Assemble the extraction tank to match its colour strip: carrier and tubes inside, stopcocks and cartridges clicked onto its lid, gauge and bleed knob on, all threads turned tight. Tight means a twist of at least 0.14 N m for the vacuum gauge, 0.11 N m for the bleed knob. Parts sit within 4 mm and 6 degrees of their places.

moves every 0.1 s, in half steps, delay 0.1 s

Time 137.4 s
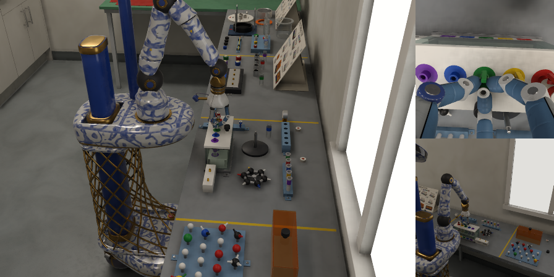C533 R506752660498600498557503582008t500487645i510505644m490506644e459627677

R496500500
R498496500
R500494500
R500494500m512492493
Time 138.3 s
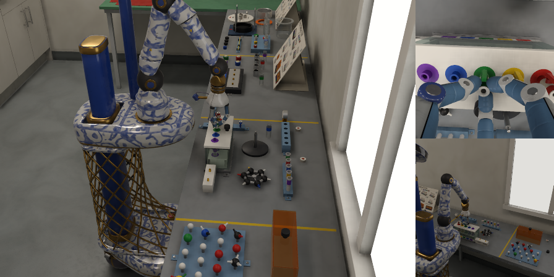C533 R506751660498600498557503582008t500487646i510505645m490507646e457627677

Rt500499500i501501500m499500500
Rt500499499i501501499m499501499
Rt500498499i502501499m499501499
Rt500497500i502501500m498501500
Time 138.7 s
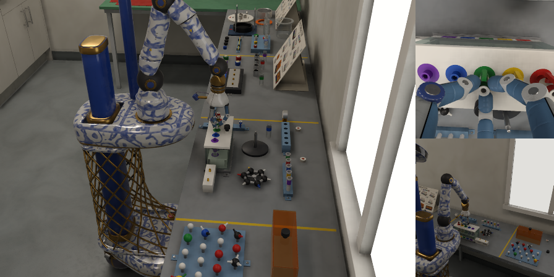C533 R506751660498600498557503582012t500485646i511507645m488508646e457627677

Rt500495500i505503501m495502500
Ri505503501
Ri505502501m496501501
hold
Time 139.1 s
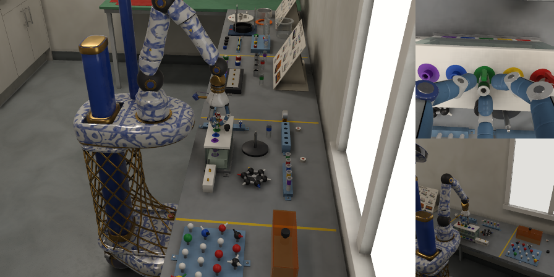C533 R506751660498600498557503582022t500480646i516509646m484510646e457626677

R500488500i502501500
R500468500t500499501m499500500
R503450508500498500500
R512440521500492500500
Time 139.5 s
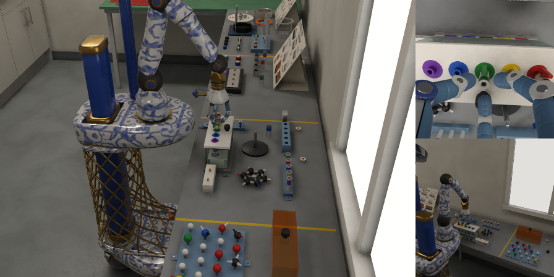C533 R506745661498600498556503583026t500479647i518510646m482510647e451625676

R526454546500476500500
R538488571502456502500
R547520588504438502500
R550542594504426500500
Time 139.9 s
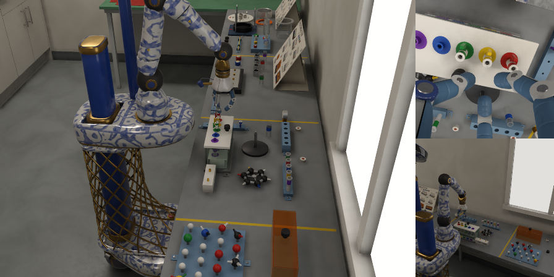C533 R513740673498600498535503594026t500479647i518510646m482510647e450625678

R548556594504420500500e576522542
R548562592504418500500e578528546
R548564590504416498500
R547564588504418498500
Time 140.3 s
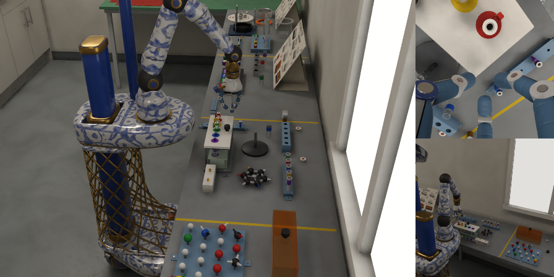C533 R524752693498600498475501597026t500479647i518511646m482510647e466630686

R545572585504420498500
R543582579504426498500
R531584560504444498500
R519582537504468498500
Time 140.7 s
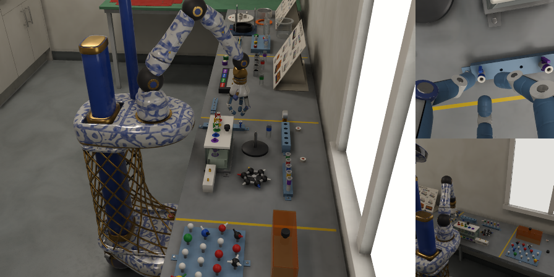C533 R533768711499600499426500568026t500479647i518511646m482510647e484640694

R509570517502486498500
R502556506
R500536500
hold
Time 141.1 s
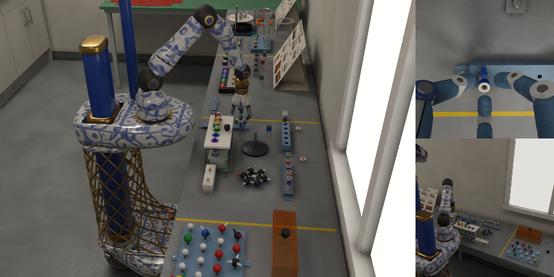C533 R535782715500600499420500560026t500479647i518511646m482510647e495650698

hold
hold
R500500500t500506500i496498500m504498500
hold
Rt500506500m504497500
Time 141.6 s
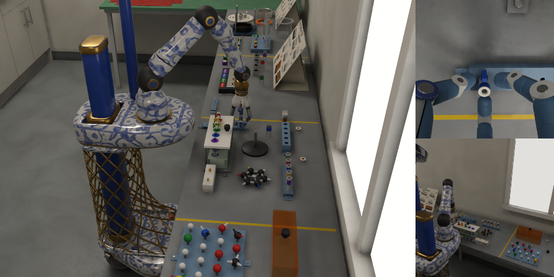C533 R535783715500600500420500560024t500480647i518510646m483510647e496651698

Rt500506500i496498500m505497500
Rt500506500m505497500
Rt500506500i496498501m505497500
Rt500500499i496498500m500500499
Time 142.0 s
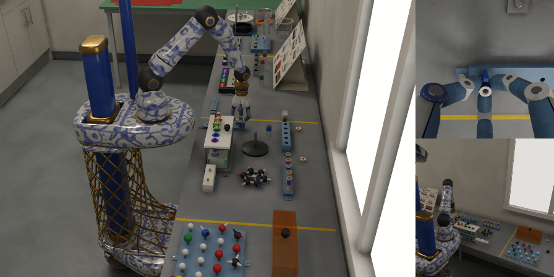C533 R535783715500600500420501560011t500488648i513508647m488507647e496651698

Rt500503498i499499499m503498498
Rt500508496i494496496m509495495
Rt500511495i491494494m513492493
R500488500m512493494
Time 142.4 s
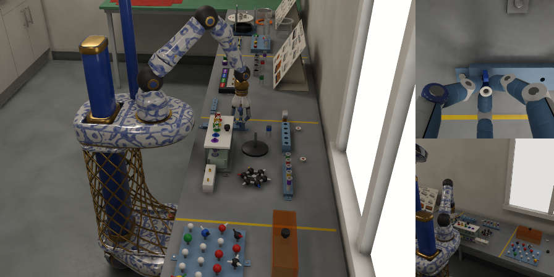C533 R535783715500600500420500560010t500489647i512507647m488507647e496651698

R498464498t500509496m511493494e480478496
R495438488500506500500i490495494m510493495e461460487
R488412473500518500500e442444475
R478402452500536502500e429438464
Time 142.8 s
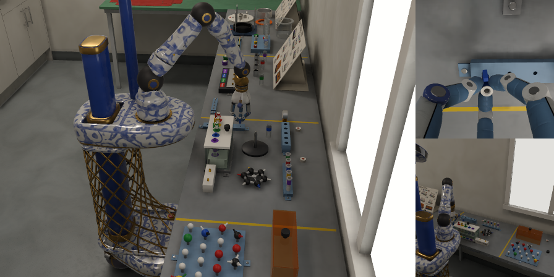C533 R535776714501600500421501562008t500490647i512507646m490507647e491646697

R470404432500554502500t500510495i488493494m512492493e422440460
R465414419500568500500t500511495i487493493m513491492
R461424413498572500500t500512494i486492492m514491491
R458430407498572502500
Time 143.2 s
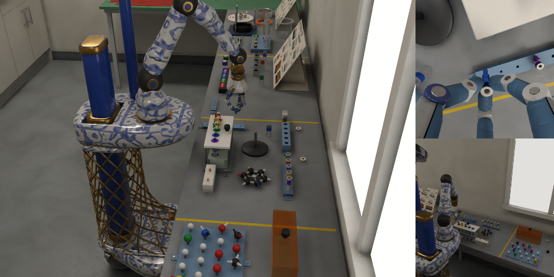C533 R528755700501600500450500586008t500490647i512507646m490506647e473633688

R458432403500574502500t500511494
R458436401500574502500
R458438401498574504500
R456442399498574504500
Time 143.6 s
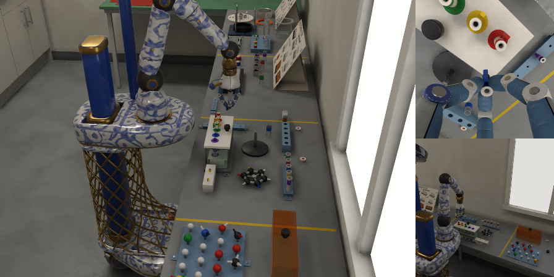C533 R519740679501600501503499600008t500490647i512507646m490506647e455626680

R453452395498572502500
R456474401498560502500
R465508419498540502500
R477532444496522502500
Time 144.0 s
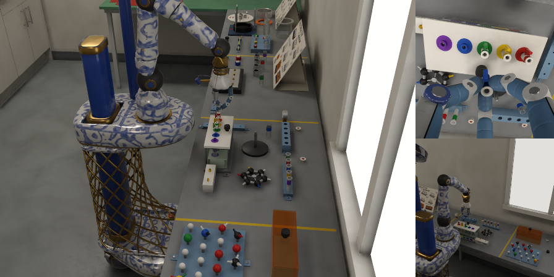C533 R508730655501600501554499584008t500490647i512507646m490506647e442624674

R488542473496510502500
R497534490
Rt500509495i487494493m511493493
R500502498t500508496i489494494m510494494
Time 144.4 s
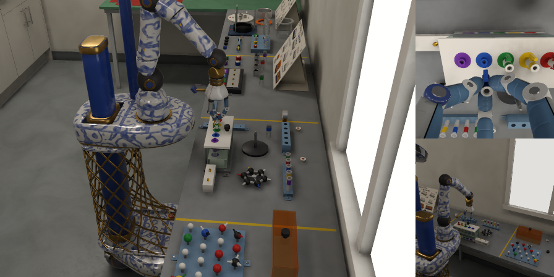C533 R505738650500600500560500580008t500490647i512507646m490506647e447625674

Ri489495494
hold
R498504500502504500500
R496514496504510498500
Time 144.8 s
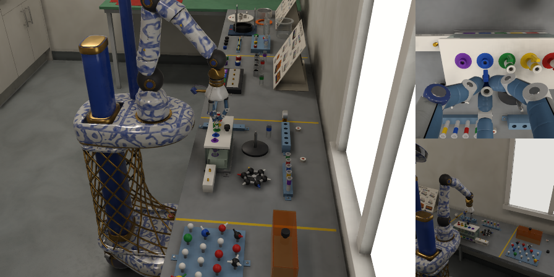C533 R505738650500600500560501580008t500490647i512507646m490507647e447625674

R496520494502510498500
R498522496
R498524500500502500500
R500530500
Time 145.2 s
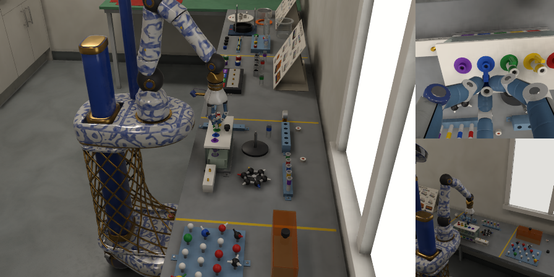C533 R505742649501600501565499576008t500490647i512507646m489507647e450625674

R500528500
R500522500
R500516500
R500510500
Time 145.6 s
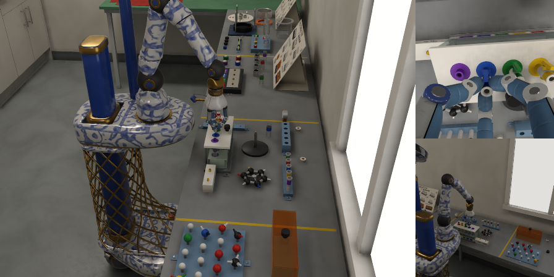C533 R505748649501600501565499576008t500490647i512507646m489507647e455626674

R500506500
R500506500
R500506500
hold
